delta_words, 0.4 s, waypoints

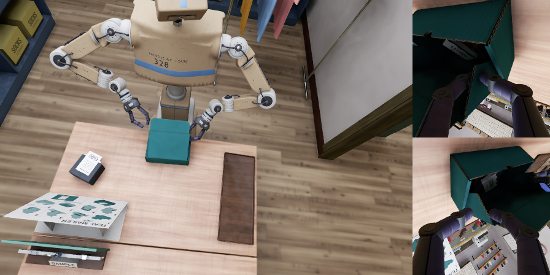R -191 1153 606, 56 58 -59, 80 -57 20, 22, tips 0 -20 146, 0 19 147. L 57 1194 548, -55 61 -57, 83 42 -36, 0, tips 0 5 144, 0 -8 147. Base. Camera 1303, 11 90 42, 99 -13 0

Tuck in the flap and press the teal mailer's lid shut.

R up 23 near 4 tipaway 13 cw 8 tipright 24 open 1t500500500i500501500 L left 1 down 1 tipaway 0t500489495i500532479 B500500500
